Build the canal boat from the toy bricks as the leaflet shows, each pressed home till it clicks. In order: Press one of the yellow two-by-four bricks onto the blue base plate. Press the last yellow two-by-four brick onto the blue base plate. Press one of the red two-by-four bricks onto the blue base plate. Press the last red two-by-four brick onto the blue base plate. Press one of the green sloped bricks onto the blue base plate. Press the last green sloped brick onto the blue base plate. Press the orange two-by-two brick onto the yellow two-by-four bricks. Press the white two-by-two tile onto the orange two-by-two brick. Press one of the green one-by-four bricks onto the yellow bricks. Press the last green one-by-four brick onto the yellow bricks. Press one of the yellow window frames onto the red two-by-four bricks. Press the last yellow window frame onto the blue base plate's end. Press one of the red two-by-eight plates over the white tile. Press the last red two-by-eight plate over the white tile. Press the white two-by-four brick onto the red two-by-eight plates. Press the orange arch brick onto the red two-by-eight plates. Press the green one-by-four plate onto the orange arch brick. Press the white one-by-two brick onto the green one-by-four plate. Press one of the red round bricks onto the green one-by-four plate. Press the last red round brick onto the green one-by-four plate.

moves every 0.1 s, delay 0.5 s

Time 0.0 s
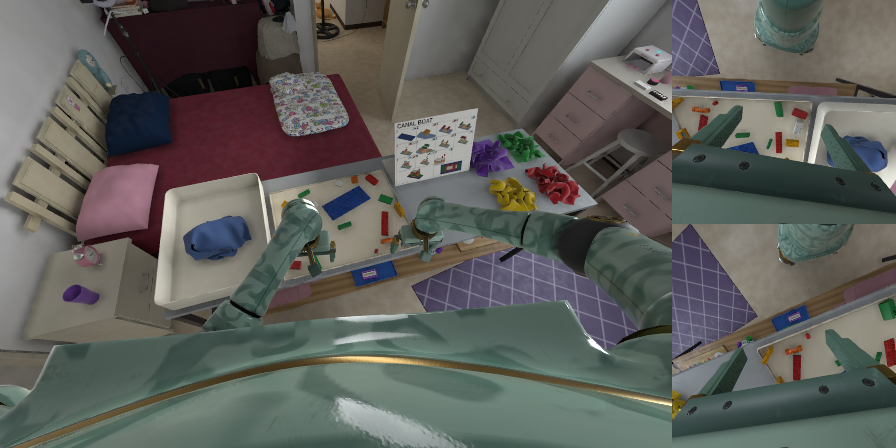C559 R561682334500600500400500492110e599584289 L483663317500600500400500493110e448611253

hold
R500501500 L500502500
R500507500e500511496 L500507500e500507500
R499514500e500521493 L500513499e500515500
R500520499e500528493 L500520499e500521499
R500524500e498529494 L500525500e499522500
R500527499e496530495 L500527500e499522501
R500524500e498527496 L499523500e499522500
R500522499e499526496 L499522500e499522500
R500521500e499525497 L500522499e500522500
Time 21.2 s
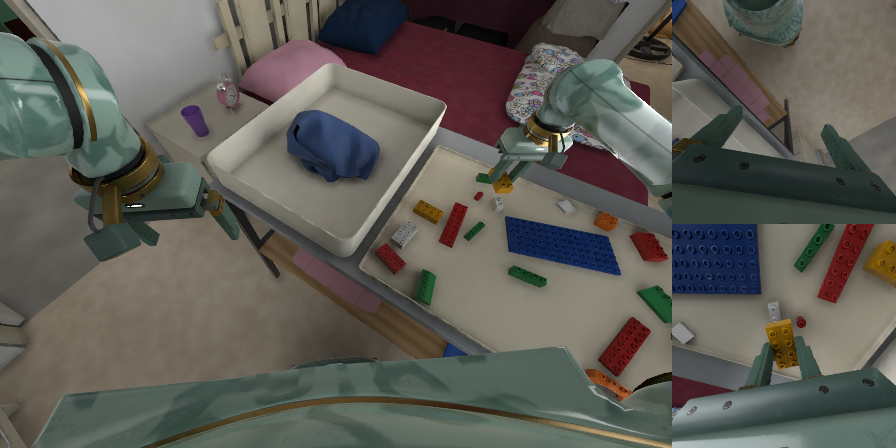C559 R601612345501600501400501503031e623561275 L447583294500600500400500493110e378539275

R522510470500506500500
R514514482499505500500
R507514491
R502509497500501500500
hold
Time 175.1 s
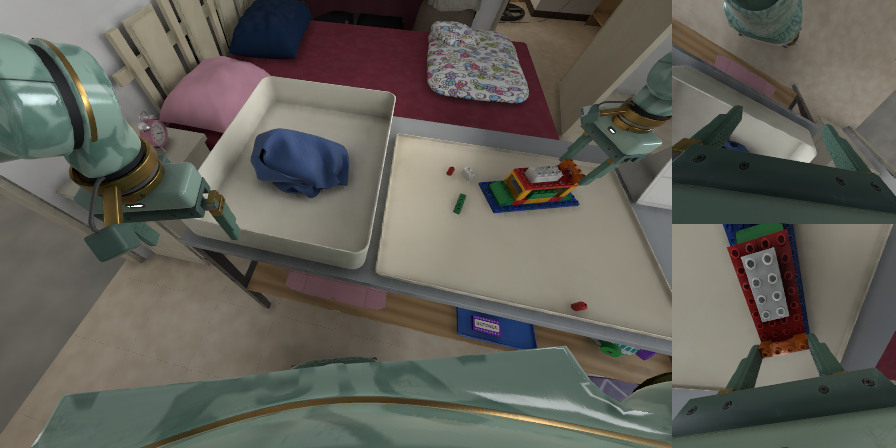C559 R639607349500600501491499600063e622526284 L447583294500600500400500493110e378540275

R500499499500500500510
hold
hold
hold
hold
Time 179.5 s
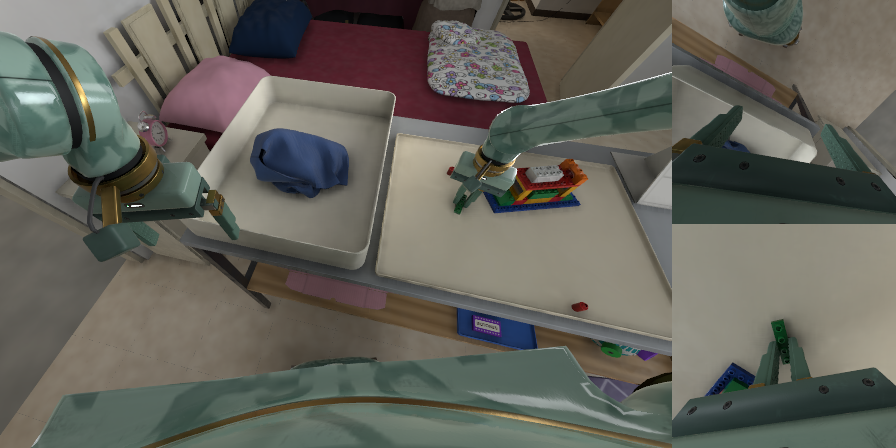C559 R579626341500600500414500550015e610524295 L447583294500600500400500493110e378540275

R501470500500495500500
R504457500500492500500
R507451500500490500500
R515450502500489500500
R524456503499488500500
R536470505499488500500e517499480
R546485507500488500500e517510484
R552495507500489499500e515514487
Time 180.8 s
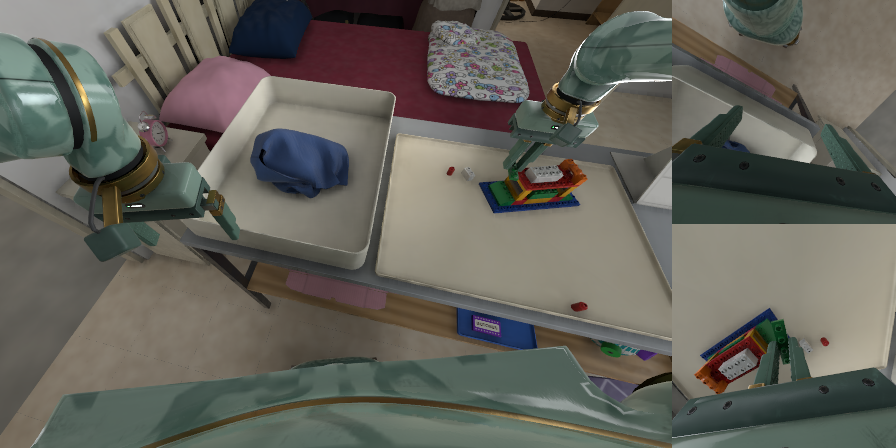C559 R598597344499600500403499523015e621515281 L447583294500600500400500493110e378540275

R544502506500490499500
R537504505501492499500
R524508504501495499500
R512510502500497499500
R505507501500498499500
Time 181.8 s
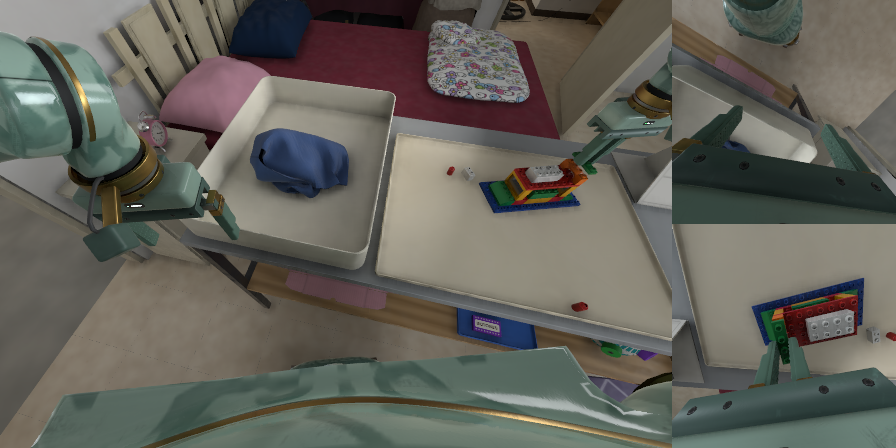C559 R639600349500600500400500491015e623525281 L447583294500600500400500493110e378540275

R500508500500499500500
R500507500
R500503500
R500501500
hold
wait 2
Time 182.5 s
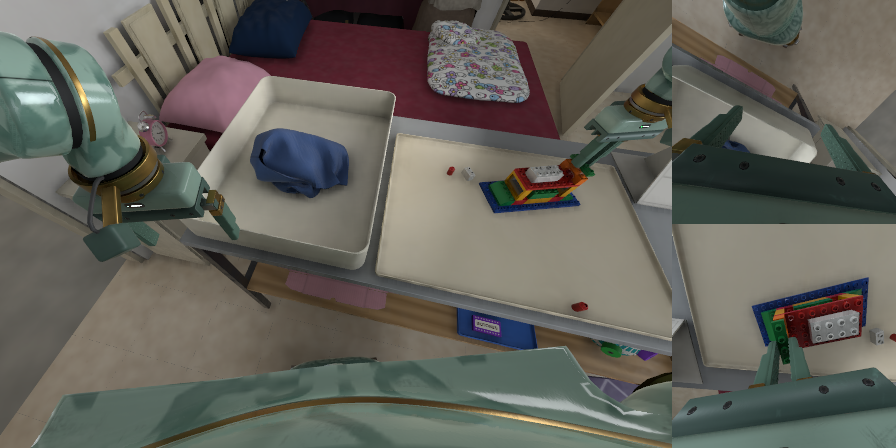C559 R639602349500600500400500490015e623527282 L447583294500600500400500493110e378540275

hold
R499501500
hold
R499504500
R500506500
R500509500
R500511500
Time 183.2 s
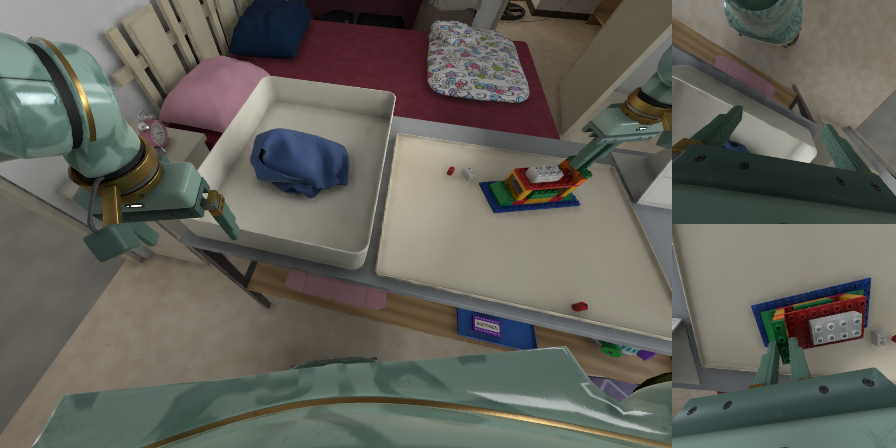C559 R639603350500600500401500490015e623527282 L447583294500600500400500493110e378540275

R500510499
R500509499
R500505499
R500500499
R500499499
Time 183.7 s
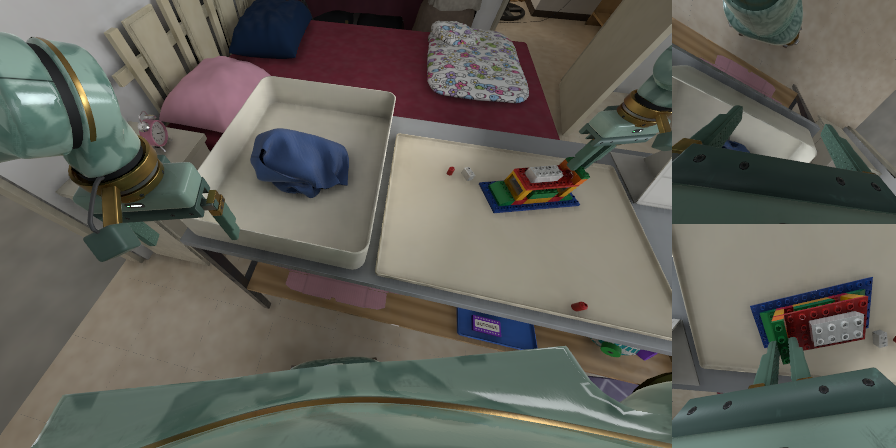C559 R639604350501600500401501490015e623528283 L447583294500600500400500493110e378540275

hold
hold
hold
hold
R500499500500500500510
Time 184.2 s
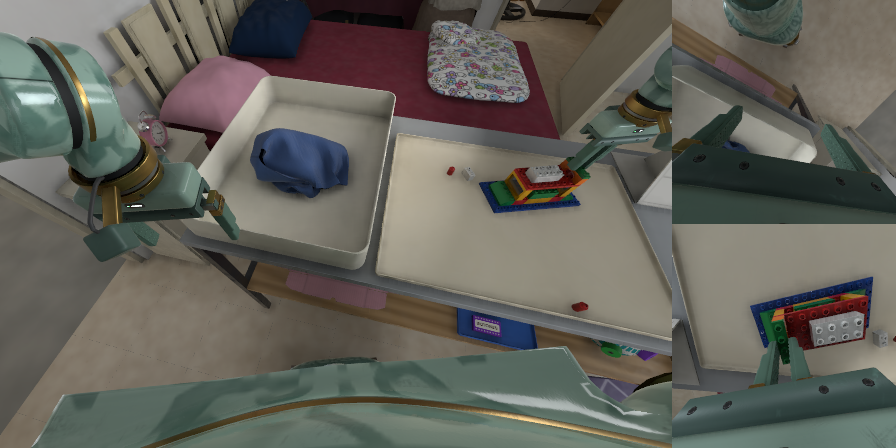C559 R639604350500600500400500490015e623527282 L447583294500600500400500493110e378540275

hold
hold
hold
R500500499
hold
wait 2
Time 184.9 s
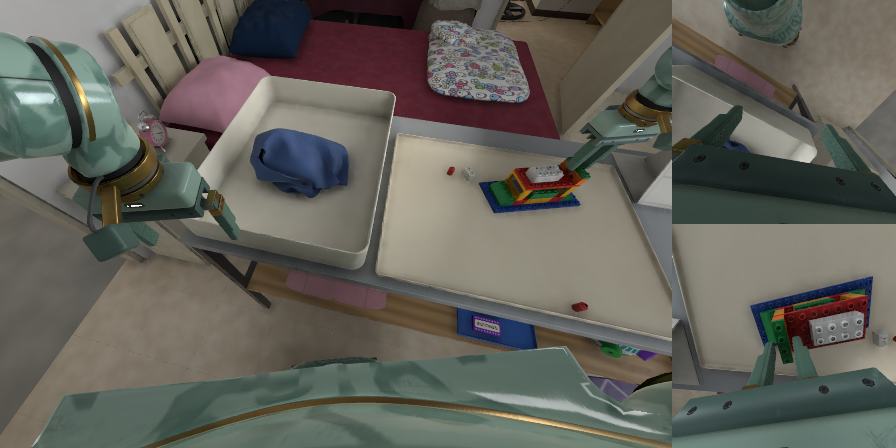C559 R639604350500600500400500490025e623527282 L447583294500600500400500493110e378540275

R498485500
R493474501
R477476506500499501500
R460488510500498501507
R450496514500498500500e490494511
R448500514500498500500
R449501513500498500500
R449502513500498500500
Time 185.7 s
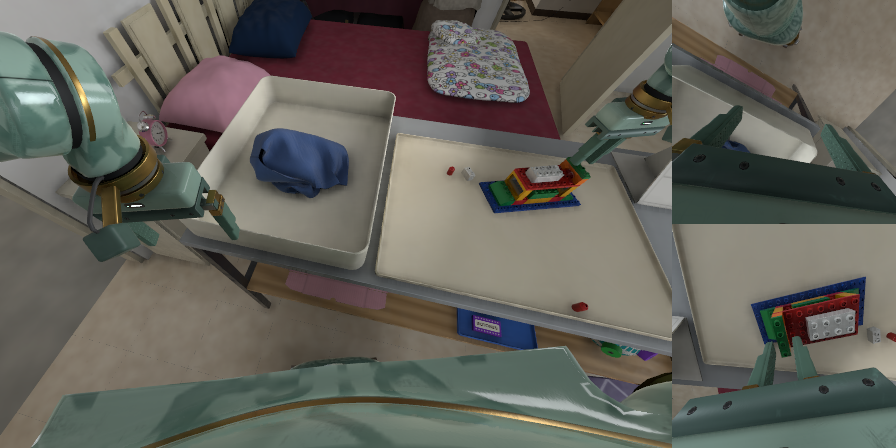C559 R637598350500600501400500490025e623524281 L447583294500600500400500493110e378540275

R449505513500498500500
R452512512500498501500
R463525509500498501500
R475536506500498500500
R486539504500498500500
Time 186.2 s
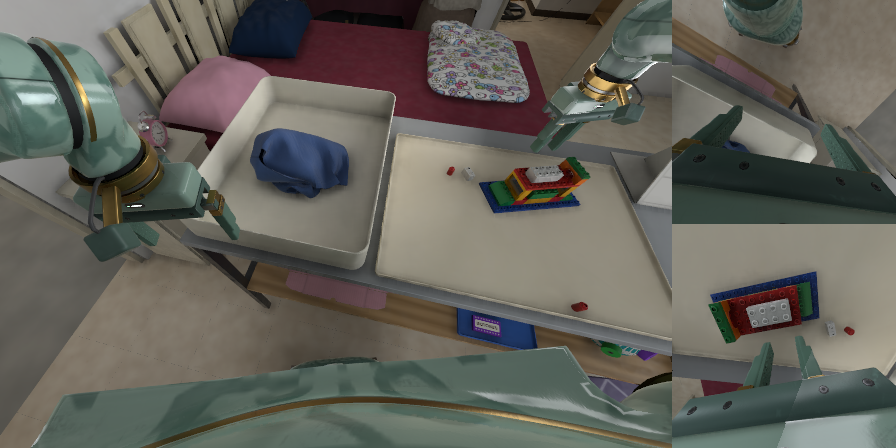C559 R614596357500600501401500487032e617521287 L447583294500600500400500493110e378540275

R493534502
R497526500501499501500
R500518500501499500500e492503505
R501509499
hold
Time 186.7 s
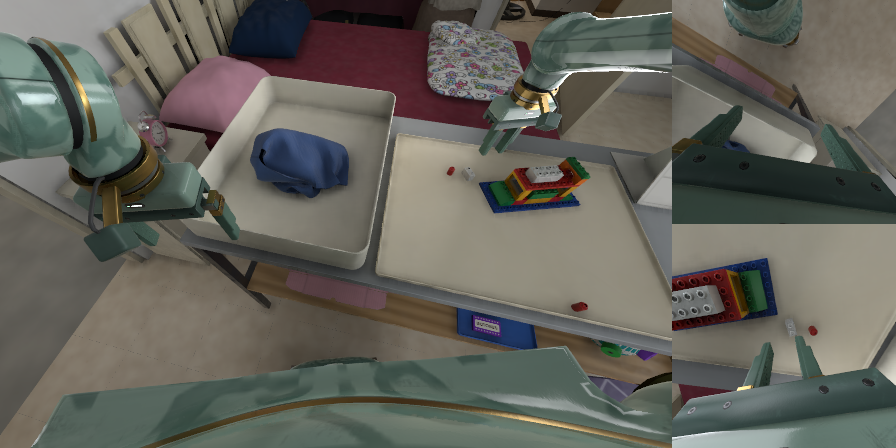C559 R592606362500600500401500483032e607523298 L447583294500600500400500493110e378540275

R500500499
hold
hold
R500499500
hold
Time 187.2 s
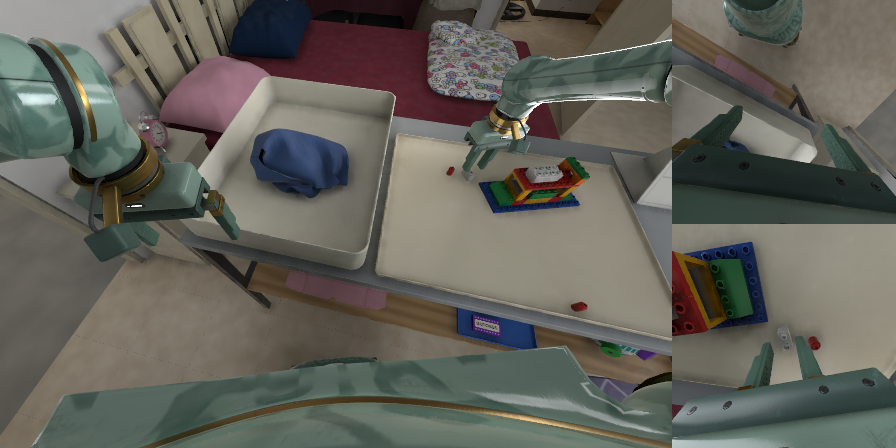C559 R590619363500600500402500481032e602528301 L447583294500600500400500493110e378540275

hold
R499507499500496500500e494501505
R498514499500494500500e488499507
R498512500500495500500e489501507
R499506500e494500503
R500502499e497500502
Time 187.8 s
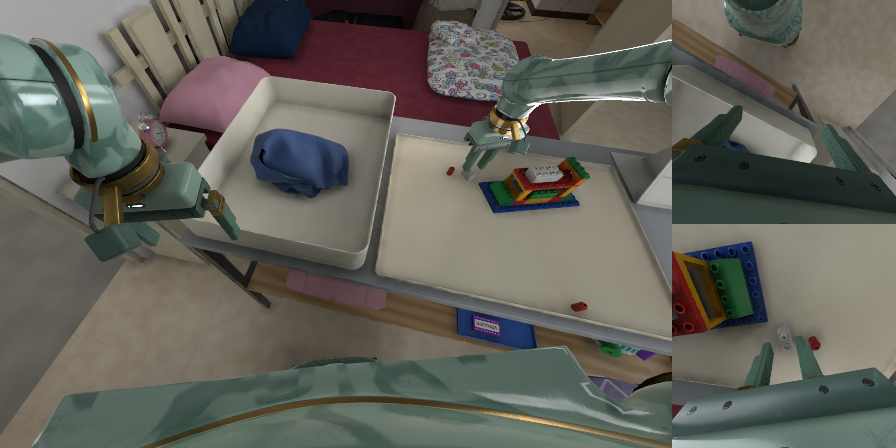C559 R590619363500600500402500482032e602528301 L447583294500600500400500493110e378540275

hold
hold
R500499500500500500476
hold
hold
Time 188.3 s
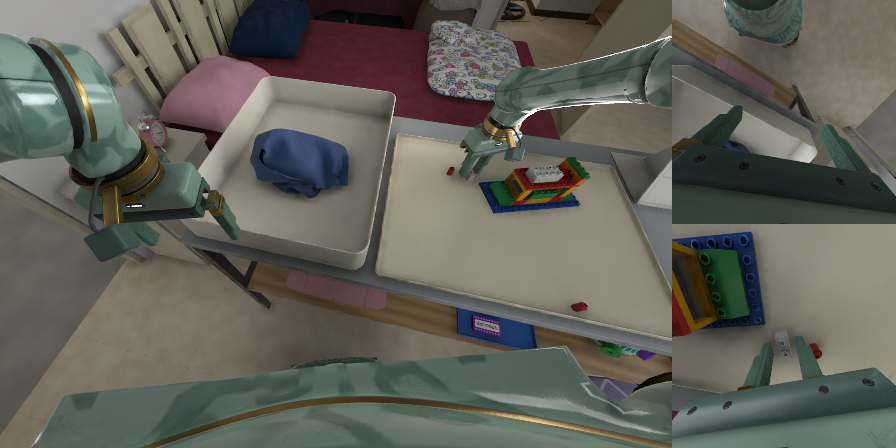C559 R589624363500600500403500475032e598528304 L447583294500600500400500493110e378540275

hold
hold
hold
R500485499500501500500e506492495
R501468499500502500500e512485491
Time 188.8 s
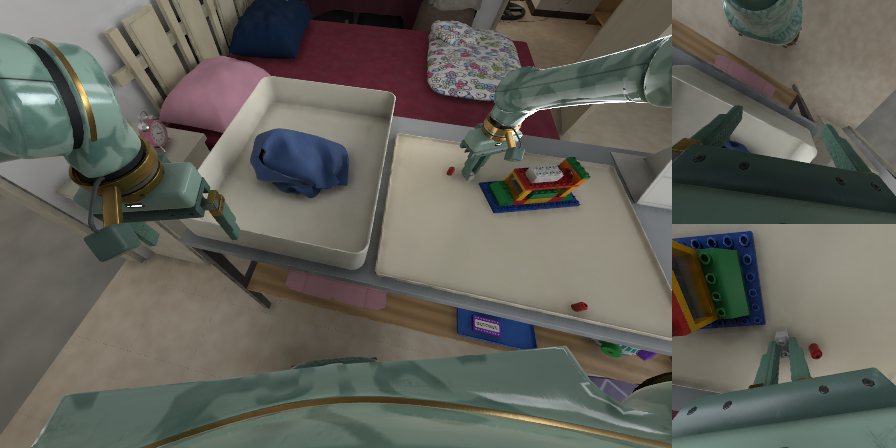C559 R590624363500600500403500475015e598528304 L447583294500600500400500493110e378540275

R504453498500503500500
R507448497500503500500e516477485
R514448496499503500500
R524454493499503500500
R537469489500503500500
R547484486500503500500
R553494484499503500500
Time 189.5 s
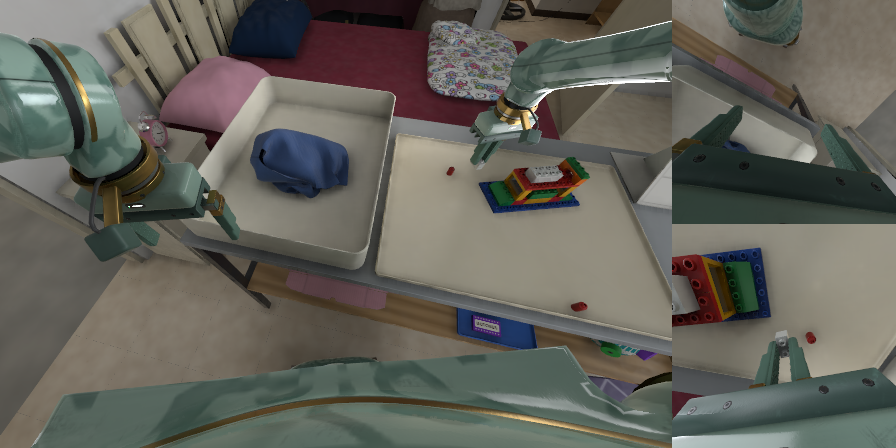C559 R591610363500600501402500478015e602522301 L447583294500600500400500493110e378540275

R553498484499504500500
R552499485500504500500
R550500485500503499500
R545501487500502499500
R537504489500502499500
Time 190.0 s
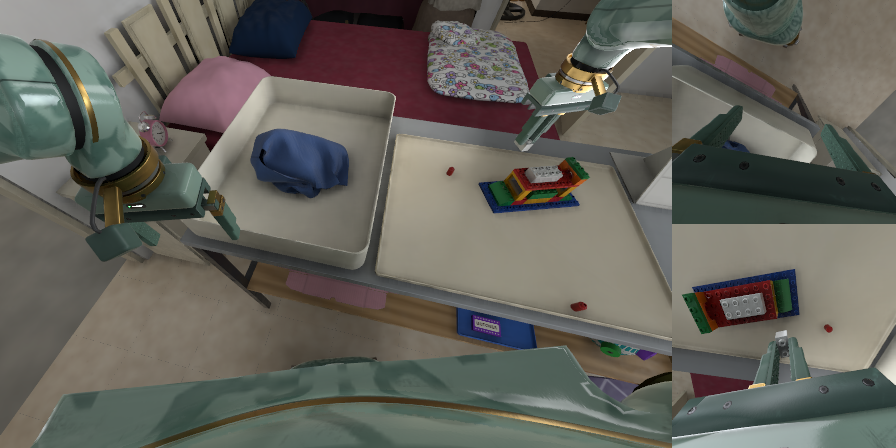C559 R608593358500600500401500484015e612515290 L447583294500600500400500493110e378540275

R524508493500502500500
R513510496
R505507498
hold
hold
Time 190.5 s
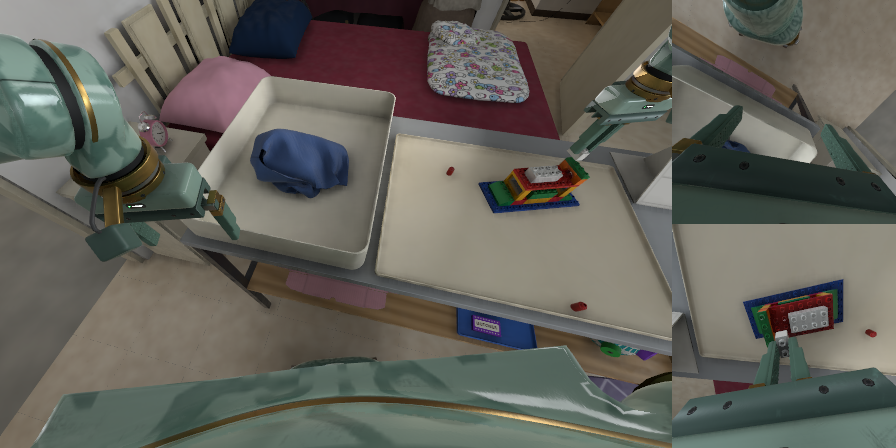C559 R634593350500600500401500489015e621519282 L447583294500600500400500493110e378540275

hold
hold
hold
hold
hold
hold
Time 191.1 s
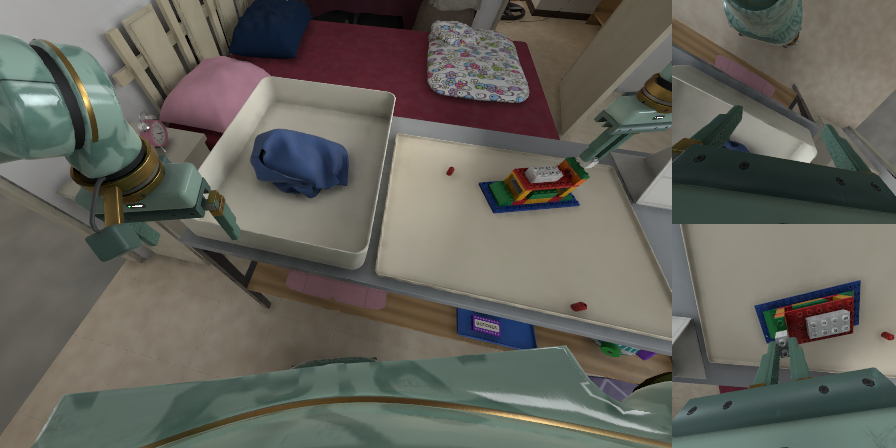C559 R639597349500600500400500490015e622522281 L447583294500600500400500493110e378540275

R499503500
R499506500501500499500
R500506500
hold
R500501499
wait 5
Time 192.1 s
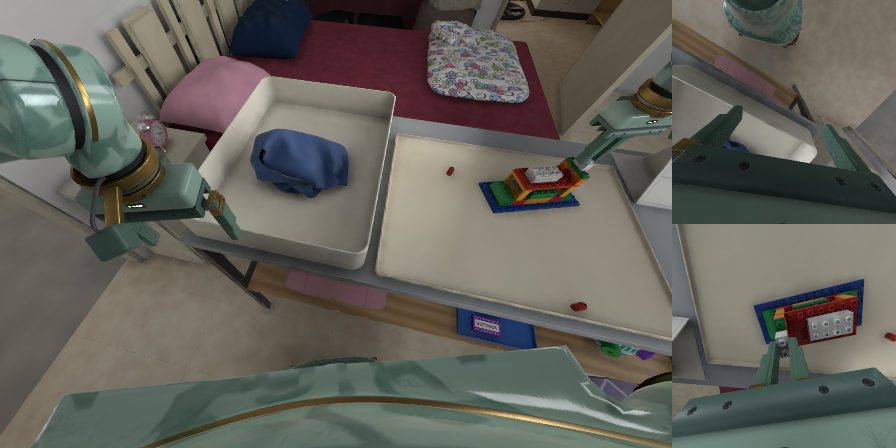C559 R639599349501600501400501490015e623522281 L447583294500600500400500493110e378540275

R500501499
R500504499
R500507500
R500508500
R500509500
R500510500
R500509499
R500505499
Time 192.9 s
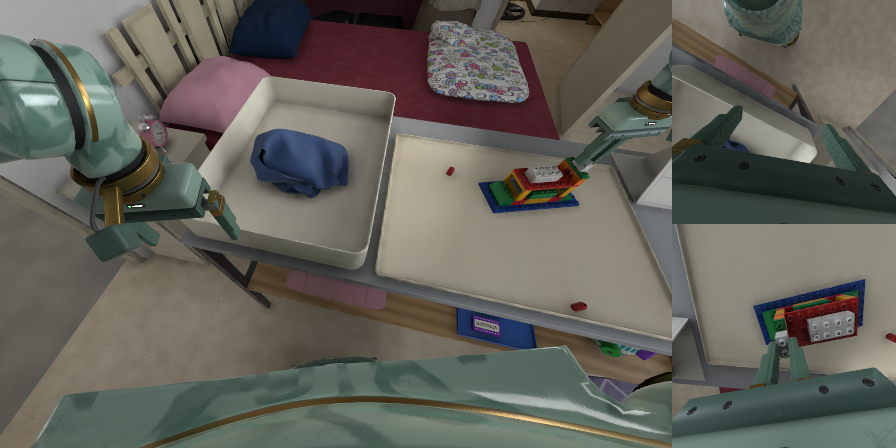C559 R639600349501600501400501490015e623523281 L447583294500600500400500493110e378540275

R500501499500500501500
R500500499
hold
hold
R499499500500500500510
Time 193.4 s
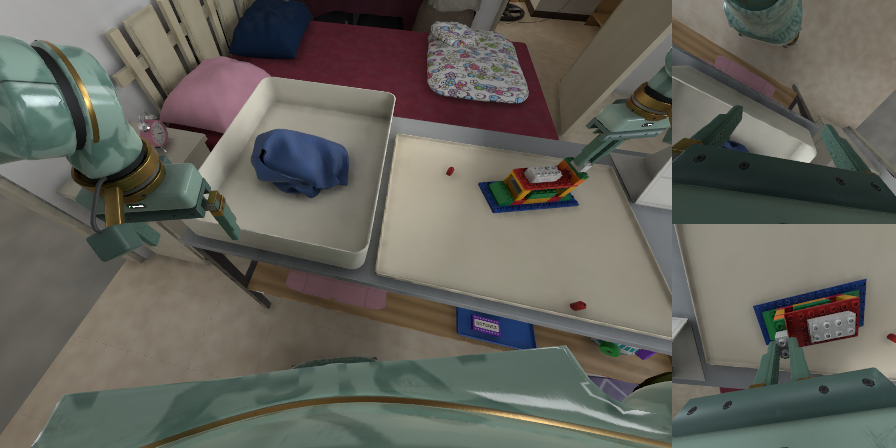C559 R639600349501600501400501490015e623523282 L447583294500600500400500493110e378540275

hold
hold
hold
hold
hold
R500484498500501500500
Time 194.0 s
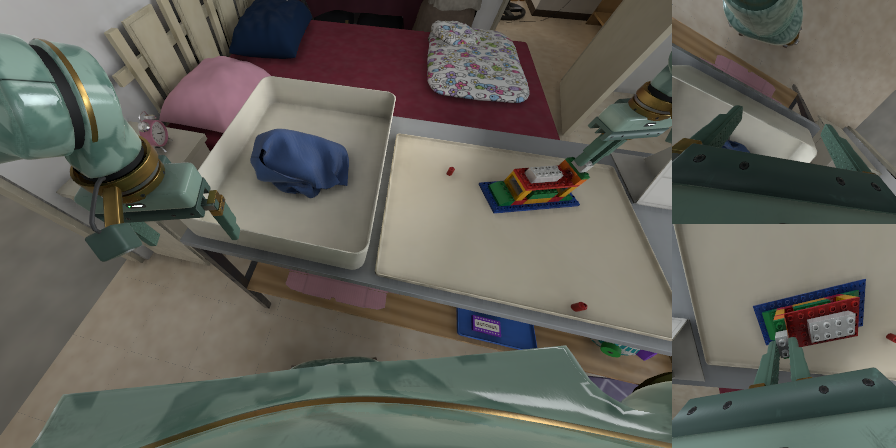C559 R639600349500600501400501490024e623523281 L447583294500600500400500493110e378540275

R499470493
R495470475500503500500
R490482455499505500507e528499449
R487492445499506501500
R485499442499506501500
R481502443499505501500e521573444
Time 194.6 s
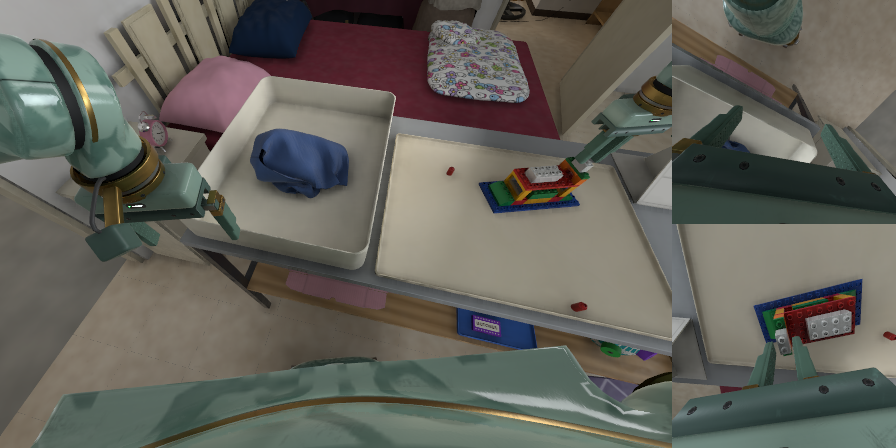C559 R638594348500600501400501491025e624520279 L447583294500600500400500493110e378540275

R481502445499504501500e507586453
R485501445499505500500
R487500443499506500500
R487500441498506500500
R487502442498506500500e494507449
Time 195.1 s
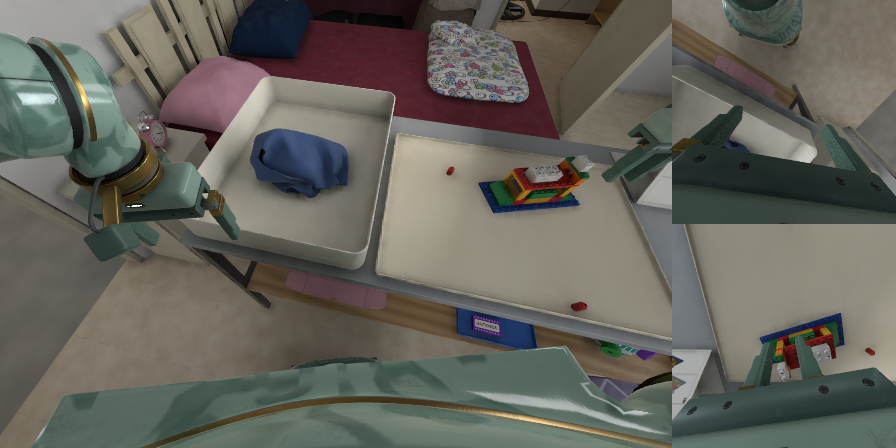C559 R632589325500600501400500500032e636526255 L447583294500600500400500493110e378540275

R487512447498506500500e491505449
R489525453498506500500
R492539466498505500500e480523463
R495548479498505501500e479527474
R497548489499505501500e478532485
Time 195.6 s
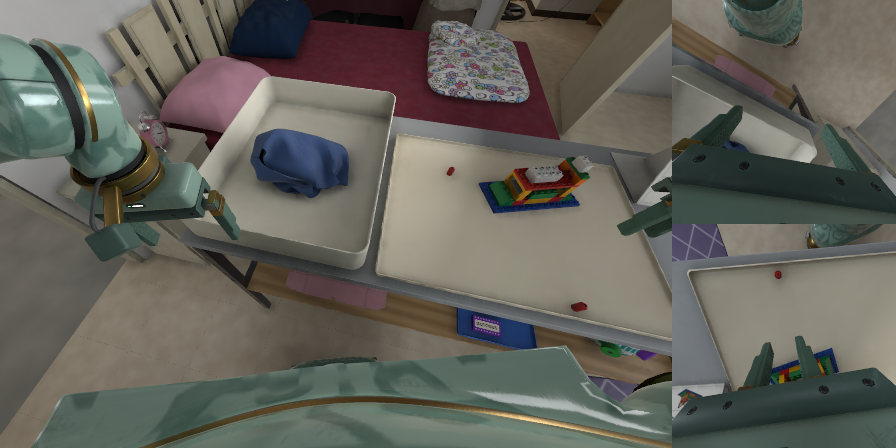C559 R624589296500600502400500509032e635559230 L447583294500600500400500493110e378540275

R498542494500504500500e477533491
R499531498500503500500e481526496
R499521499e487518499
R500511499500501500500
hold
